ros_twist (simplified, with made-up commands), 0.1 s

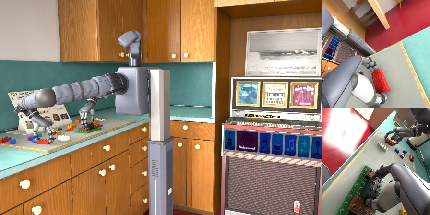R 402 9 61, -1 1 -100, -2 100 1, 57, tips 15 11 124, 24 84 125, 7 84 125, -10 43 56, -22 42 51. L 410 375 35, 0 0 -100, 95 30 0, 66, tips 15 -6 124, 23 -86 125, 6 -89 125, -10 -40 66, -22 -39 59. Base. Camera -809 1490 413, 42 -90 -13, -91 -42 -1

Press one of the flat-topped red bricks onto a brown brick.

right_twist: {linear: {x: 0.001, y: 0.000, z: -0.034}, angular: {x: 0.00, y: 0.00, z: 0.00}}
right_gripper: {position: 0.043}
right_thumb: {thumb_x: 0.000, thumb_y: 0.000, thumb_z: 0.000}
right_index: {index_x: 0.000, index_y: 0.000, index_z: 0.000}
right_middle: {middle_x: 0.000, middle_y: 0.000, middle_z: 0.000}
right_ring: {ring_x: 0.000, ring_y: 0.000, ring_z: 0.000}
right_little: {little_x: 0.000, little_y: 0.000, little_z: 0.000}
left_twist: {linear: {x: -0.002, y: -0.001, z: -0.004}, angular: {x: 0.00, y: 0.00, z: 0.00}}
left_gripper: {position: 0.057}
left_thumb: {thumb_x: 0.000, thumb_y: -0.018, thumb_z: 0.000}
left_index: {index_x: 0.000, index_y: 0.022, index_z: 0.000}
left_middle: {middle_x: 0.000, middle_y: 0.019, middle_z: 0.000}
left_ring: {ring_x: 0.000, ring_y: 0.000, ring_z: 0.000}
left_little: {little_x: 0.000, little_y: 0.000, little_z: 0.000}
cmd_vel: {linear: {x: 0.000, y: 0.000}, angular: {z: 0.00}}
